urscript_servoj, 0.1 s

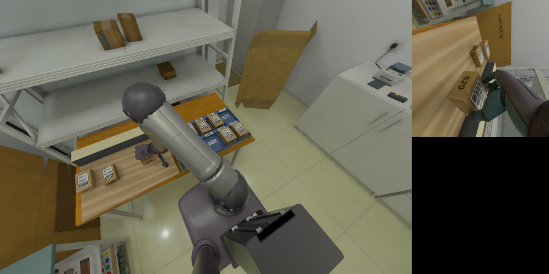R joints -29 50 -7 114 -39 -40 -35, 511 260 881, 62 1 -78, -1 100 0, 50, tips 15 2 125, 16 91 126, 7 44 63, -10 42 57, -22 42 51. Torso joints 746. Base. Camera 5 121 1619, 49 -27 -83, -47 -88 0
servoj([-0.5033, 0.8640, -0.1141, 1.9956, -0.6770, -0.7030, -0.6046])
rq_move(121)
set_thumb([0.015, 0.002, 0.125])
set_index([0.016, 0.091, 0.126])
set_middle([0.007, 0.044, 0.063])
set_ring([-0.010, 0.042, 0.057])
set_little([-0.022, 0.042, 0.051])
set_torso([0.746])
set_base([0.000, 0.000, 0.0000])

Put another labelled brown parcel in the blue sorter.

servoj([-0.3849, 0.8380, -0.1718, 2.1218, -0.8023, -0.8342, -0.6252])
rq_move(160)
set_thumb([0.015, 0.018, 0.125])
set_index([0.016, 0.076, 0.126])
set_middle([0.007, 0.045, 0.062])
set_ring([-0.010, 0.042, 0.056])
set_little([-0.021, 0.042, 0.051])
